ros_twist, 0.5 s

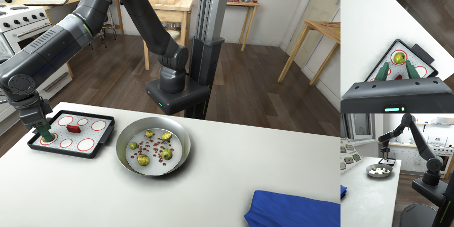R 658 146 852, 0 0 -100, 2 -100 0, 47. Camera 531 680 1280, -42 -62 -66, -84 54 3

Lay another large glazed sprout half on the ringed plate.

twist: {linear: {x: -0.176, y: 0.147, z: 0.050}, angular: {x: 0.01, y: 0.01, z: 0.23}}
gripper: {position: 0.047}
